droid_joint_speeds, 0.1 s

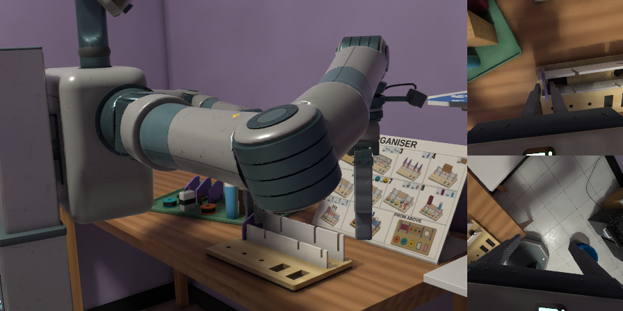R joints 85 93 -65 132 -77 104 -100, 349 -481 972, 0 0 -100, -63 -78 0, 128. L joints 82 34 -93 123 80 -88 102, 476 111 794, 0 0 -100, 20 -98 0, 24. Torso joints 613. Base. Camera -253 -1192 1269, 45 87 -20, 88 -47 -4

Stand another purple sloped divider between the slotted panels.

[0.00, 0.00, 0.00, 0.00, 0.00, 0.00, 0.00, 0.00, 0.15, 0.03, 0.11, 0.05, 0.21, -0.10, 0.00, 0.81, 0.001, 0.000, 0.000, 0.00]
